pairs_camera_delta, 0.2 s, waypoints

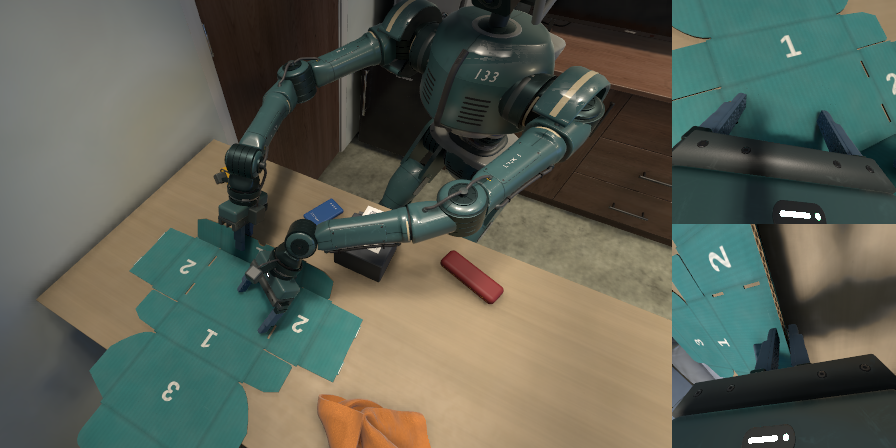R -216 43 816, -16 81 56, 45 -45 77, 15. L -179 180 757, -55 73 41, -53 -68 50, 100. Base. Camera 734, -1 -59 -81

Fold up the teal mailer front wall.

R: position x=-6 y=+6 z=+5 rotation rx=+3.3 ry=+1.6 rz=-0.9 grip=-15 | L: position x=+4 y=+10 z=+24 rotation rx=+1.8 ry=+2.4 rz=-0.8 grip=+1 | base forward=+0 left=+0 turn_left=+0.0
